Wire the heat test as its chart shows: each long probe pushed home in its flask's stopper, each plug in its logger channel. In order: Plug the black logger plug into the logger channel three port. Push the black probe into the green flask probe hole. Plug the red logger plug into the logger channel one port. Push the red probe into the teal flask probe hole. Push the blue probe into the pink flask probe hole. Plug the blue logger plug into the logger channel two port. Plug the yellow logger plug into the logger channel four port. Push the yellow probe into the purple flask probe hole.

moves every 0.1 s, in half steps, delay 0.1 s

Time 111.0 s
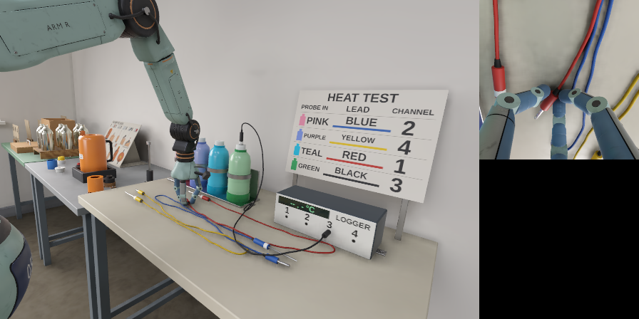C512 R456586459500600508413504452010t500478649i507504647m493505647e435455405

Rt500511496m501498498
Rt500512495m501496498
Rt500513493i499497498m502493497
Rt500513493i500495498m504491496
R500498500t500513493i500493497
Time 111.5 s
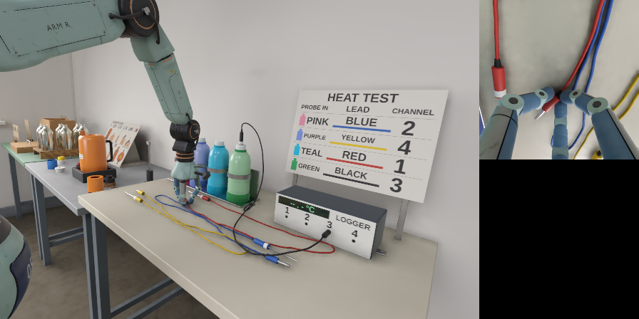C512 R456586459500600508413504452009t500484647i507506647m492508647e435455405

R500492500
R500486500
R500480500
R500474500
R500470500
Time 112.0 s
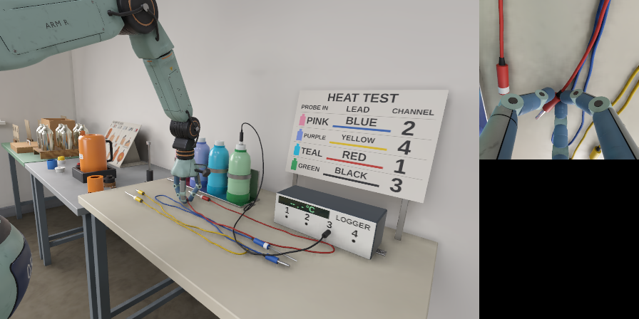C512 R456583459500600508413504452008t500485647i507506646m492508647e434453404

R500474500
R500482500
R500490500
hold
hold
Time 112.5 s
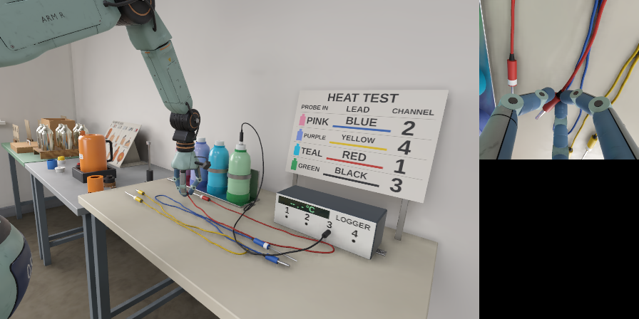C512 R456577459500600508413504452008t500485647i507506646m492508647e433449402

R504484494500502500500
R513466487500506500500
R527458469500516502500
R544460448498526502500
R561466431498536502500
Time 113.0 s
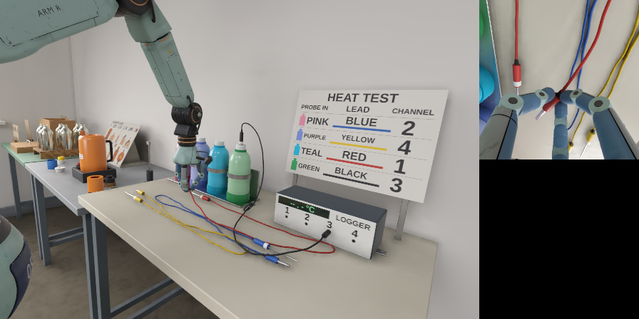C512 R459572455500600508410503457008t500485647i507506646m492508647e434444398

R574476417498542504500
R580486413498546504500
R584494416496548502500
R586500418498548500500
R588504420498548500500
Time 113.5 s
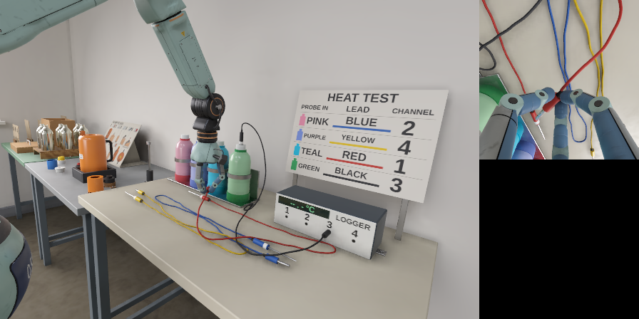C512 R479566434500600506400500495008t500485647i507506646m492508647e443438386

R589510424500546500500
R593516428500546500500
R599524434500546498500
R598528446500542498500
R592532464500536498500
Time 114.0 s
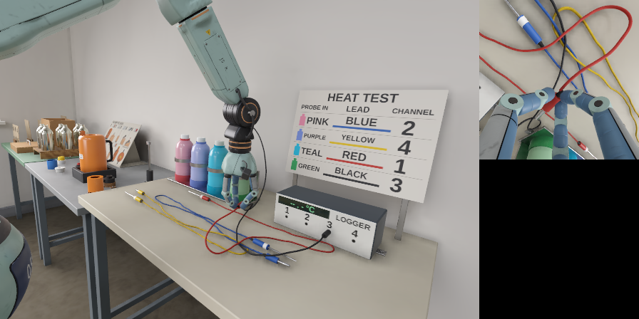C512 R504569414502600506407499538008t500485647i507506646m492508647e455442377

R579534483500528498500
R560532503500516496500
R544526512500508498500
R525516515500504498500
R514510511
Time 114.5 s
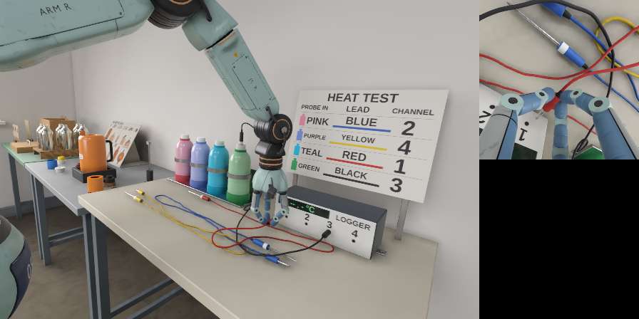C512 R524577411504600506418500557008t500485647i507506646m492508647e466456375

R506504506
hold
R500500502
hold
hold
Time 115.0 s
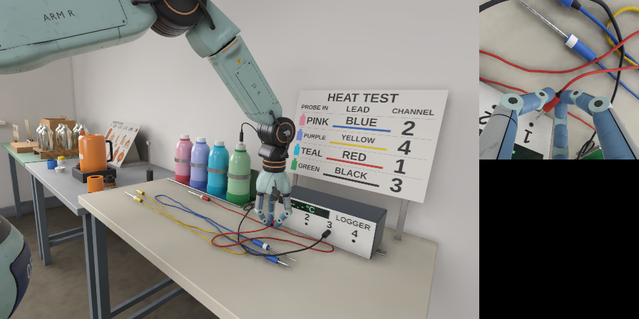C512 R526579412505600506418500558008t500485647i507506646m492508647e467458376

R504500504
R508500508
R510500510502498500500
R509500512
R511500513
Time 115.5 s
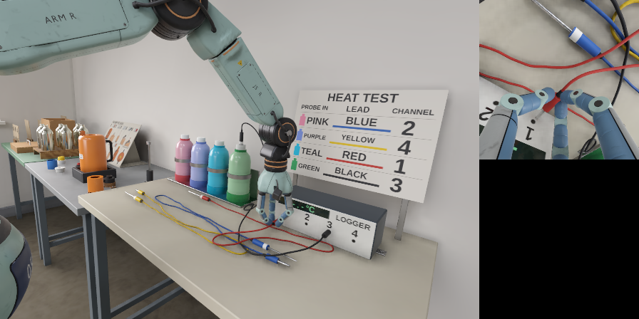C512 R527579414505600507418500557008t500485647i507506646m492508647e467460377

R511502513
R511500513
R510500510
R508500508
R508500508
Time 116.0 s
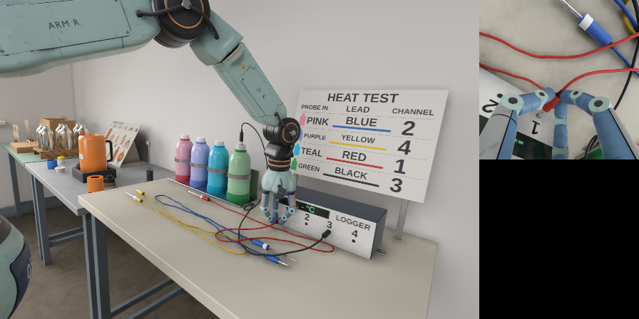C512 R530579417504600507418500557008t500485647i507506646m492508647e468463378

R510500508502494498500
R510500508504488496500
R510500508504484496500
R506500506504486496500
R504500504502490498500i498496500
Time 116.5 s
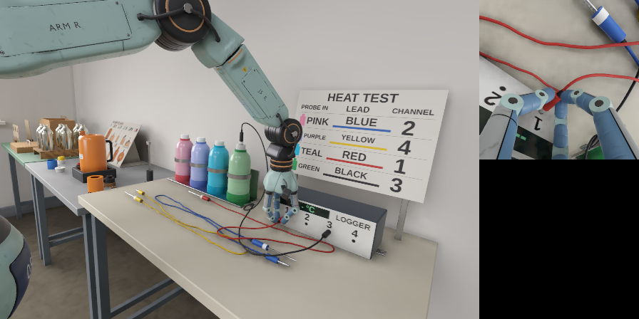C512 R532579419505599509413500550008t500485647i508507646m493507647e469464378

Ri498495500
hold
hold
R502500502t500498489i515505484m485504485
R500500502t500483483i520508477m479508478
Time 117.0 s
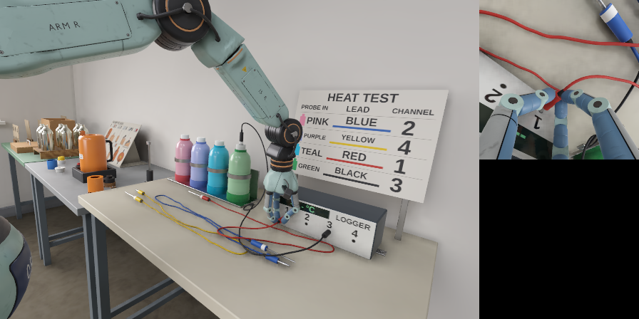C512 R532579419506599509412500548008t500485646i508508648m493507647e469464378

R498502502504498498500t500478484i525510478m475511479
R498502506506496496500t500486494i513506494m473511490
R498504510512494497500t500502499i501501504m477508498
R494514502516490495500t500507502i494498506m486502501
R494516494520486493500t500505502i494497504m494499503
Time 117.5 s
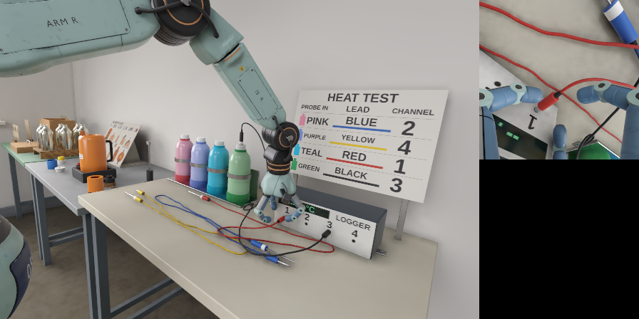C512 R531581419508598517410500543050t500471631i527515630m468519624e468462377

R492514490520486493500t500502501m502497506
R494510490516490493500m511495507
R496506494508494496500m513495506
R498504496m511496503
R498502498502500500500
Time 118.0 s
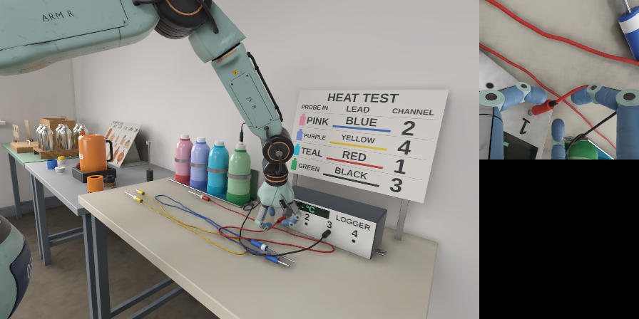C512 R530583418511595531406500535039t500474632i522512632m473514632e470460373

hold
R500500500i501501501
Rt500504500i495498501m505498500
R502502496498500500500t500510500i490494500m510494500
R502502492t500511500i490494500m510494500
